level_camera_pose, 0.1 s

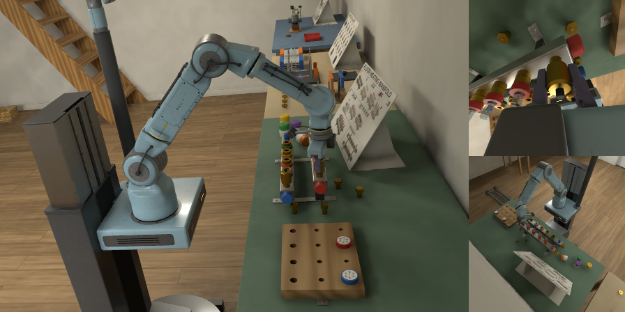R 188 630 1173, -1 100 1, -37 0 -93, 30. Base. Camera 1591, -5 44 90, 99 11 0
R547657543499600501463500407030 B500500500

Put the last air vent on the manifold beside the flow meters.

R548658542499600501429500430000
